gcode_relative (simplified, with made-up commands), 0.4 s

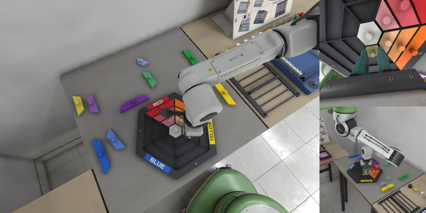R 525 -34 35, 0 0 -100, 71 -71 0, 25. Base. Head -45 66. Camera 484 153 608, 29 -29 -91, -71 -71 0

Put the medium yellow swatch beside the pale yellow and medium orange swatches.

G91 G1 X30.8 Y17.6 Z26.9 A0.0 B0.0 C-10.2 S37.7
